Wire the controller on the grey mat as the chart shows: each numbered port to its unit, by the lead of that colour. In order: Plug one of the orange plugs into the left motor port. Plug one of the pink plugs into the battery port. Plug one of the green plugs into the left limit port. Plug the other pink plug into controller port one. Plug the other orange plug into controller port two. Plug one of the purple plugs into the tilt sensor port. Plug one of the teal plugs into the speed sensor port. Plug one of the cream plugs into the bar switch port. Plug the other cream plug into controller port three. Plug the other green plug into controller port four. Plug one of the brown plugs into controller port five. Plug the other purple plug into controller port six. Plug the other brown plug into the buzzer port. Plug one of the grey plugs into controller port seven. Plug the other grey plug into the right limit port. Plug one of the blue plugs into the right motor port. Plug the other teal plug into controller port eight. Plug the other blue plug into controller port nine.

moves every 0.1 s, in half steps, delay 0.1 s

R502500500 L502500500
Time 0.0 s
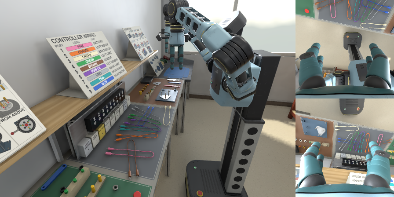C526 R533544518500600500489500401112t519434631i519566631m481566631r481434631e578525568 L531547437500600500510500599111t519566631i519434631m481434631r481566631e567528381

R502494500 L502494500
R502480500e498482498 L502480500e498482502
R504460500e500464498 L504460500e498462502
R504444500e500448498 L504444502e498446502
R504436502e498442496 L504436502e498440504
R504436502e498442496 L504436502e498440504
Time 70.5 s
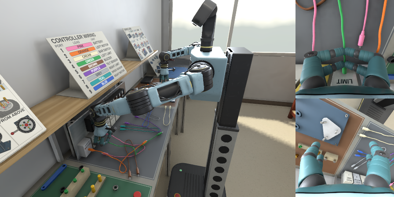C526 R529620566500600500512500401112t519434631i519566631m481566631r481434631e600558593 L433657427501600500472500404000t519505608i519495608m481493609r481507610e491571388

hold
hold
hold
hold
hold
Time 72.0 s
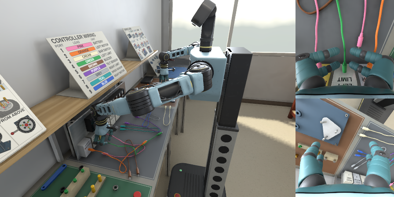C526 R528621566500600500513500401112t519434631i519566631m481566631r481434631e600557593 L435654427500600500472500404022t519519609i519481609m481481609r481519609e492569384

L598486487t500500501
L597488506t500499500
L585486545e508488485
L571480582e486490518
L562476616e468494548
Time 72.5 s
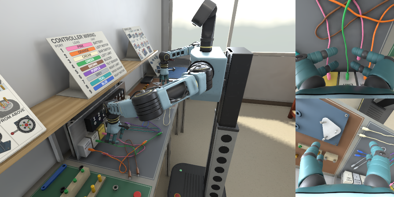C526 R529620565500600500513500401112t519434631i519566631m481566631r481434631e600557593 L453650426499600500472500404026t519521609i519479609m481479609r481521609e499566372

L559472637e457498570
L558470646e455498583
L558468646e457500591
L552470633e463500591
L546476614e471500583
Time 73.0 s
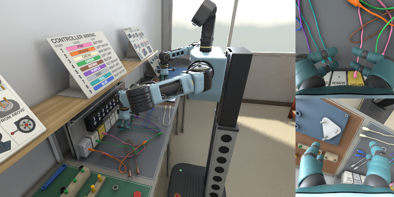C526 R528621566500600500513500401112t519434631i519566631m481566631r481434631e600557593 L464645452499600499472499404026t519521609i519479609m481479609r481521609e491565385

L535480588
L526486561
L514492536
L508496514
hold
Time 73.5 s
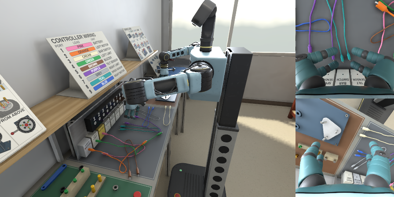C526 R529621566500600500513500401112t519434631i519566631m481566631r481434631e600557593 L471641470500600499472499404026t519521609i519479609m481479609r481521609e487565398

hold
hold
hold
B499507500
B499518500
B498532499
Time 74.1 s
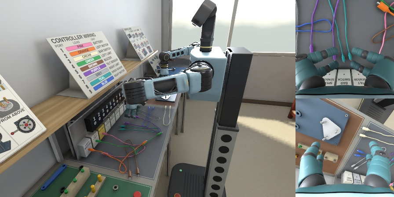C526 R528621565500600500513500401112t519434631i519566631m481566631r481434631e600557592 L471641470500600500472499404026t519521609i519479609m481479609r481521609e487565398

B497544499
B497554498
B497562498
B496566498
B496567498
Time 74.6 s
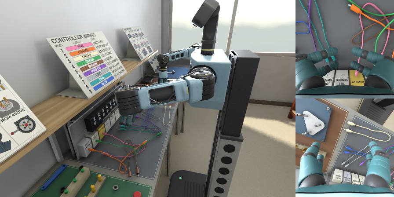C526 R524620542500600500512500401112t519434631i519566631m481566631r481434631e595558570 L466641447500600500471500404026t519521609i519479609m481479609r481521609e481565375

B496565498
B497560498
B497552498
B497542498
B498531499
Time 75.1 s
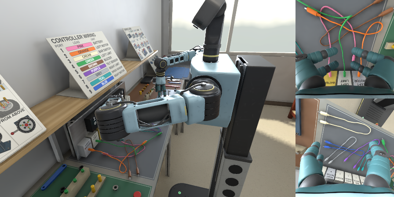C526 R517620511500600500511500401112t519434631i519566631m481566631r481434631e589557539 L459641417500600500471500404026t519521609i519479609m481479609r481521609e474565346

B499517500
hold
hold
hold
hold
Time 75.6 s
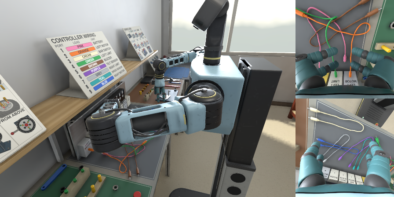C526 R516621504500600500511500401112t519434631i519566631m481566631r481434631e587557530 L457641409500600500470500404026t519521609i519479609m481479609r481521609e472565337

hold
hold
hold
hold
hold
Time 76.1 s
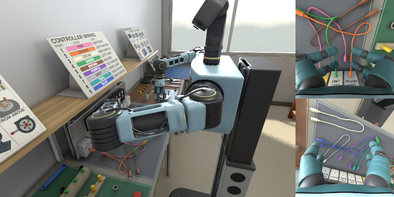C526 R516620504500600500511500401112t519434631i519566631m481566631r481434631e587557530 L457641409500600500470500404026t519521609i519479609m481479609r481521609e472565337

hold
hold
L501514498
L498530499
L482544501
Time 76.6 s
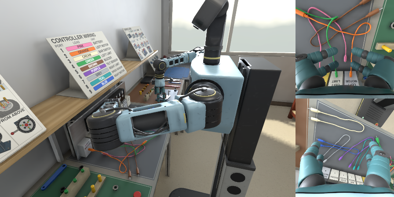C526 R516621504500600500511500401112t519434631i519566631m481566631r481434631e587557530 L457642410500600500470500404026t519521609i519479609m481479609r481521609e472565338

L464548506500498500500
L444542508
L436534510
L446530508502498501500
L466530506
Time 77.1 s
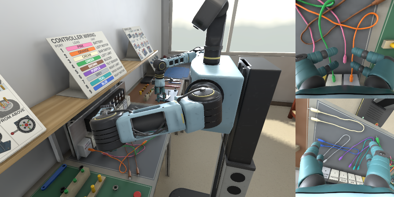C526 R516621504500600500511500401112t519434631i519566631m481566631r481434631e587557530 L450650411501600499471499404026t519521609i519479609m481479609r481521609e472570342

L484522501
hold
hold
hold
hold
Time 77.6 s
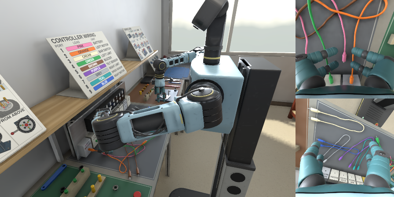C526 R516621504500600500511500401112t519434631i519566631m481566631r481434631e588557530 L445655412500600500472500404026t519521609i519479609m481479609r481521609e472572345

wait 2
L499512498501504502500t500495500i500505500m500505500r500495500
L499528498501506504500
L499546498502508508500t500498500i500502500m500502500r500498500
L499556498503508510500t500498498i500504498m500504498r500496498e505520509
L502554499t500499500i500500501m500501500r500499500
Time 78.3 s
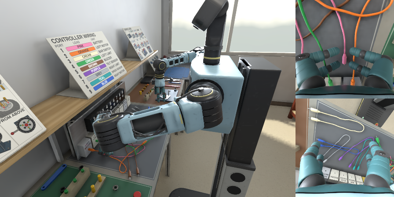C526 R516621504500600500511500401112t519434631i519566631m481566631r481434631e587557530 L445659412498600501469500405018t519517609i519482609m481482609r481517609e472574346

L502544499502504508500t500498499i500503499m500503499r500497499
L501528498t500497499i500504498m500504498r500496498
Lt500501501i500500501m500500501r500501501
Li500499501
hold
